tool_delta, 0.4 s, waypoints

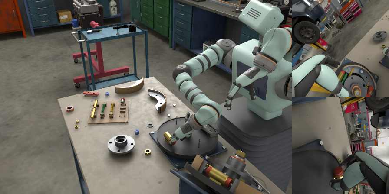R 111 744 875, -20 87 44, -90 0 -43, 24, tips 13 16 104, 12 70 106, 5 37 62. L 276 436 690, 0 100 0, 91 0 41, 81, tips 13 10 103, 18 -89 104, 3 -90 105. Base. Camera 814, -2 51 86, 100 3 0

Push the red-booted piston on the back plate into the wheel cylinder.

R499497489500501500501t499494500i502489499m500500499 L500501500500500500500 B500500500
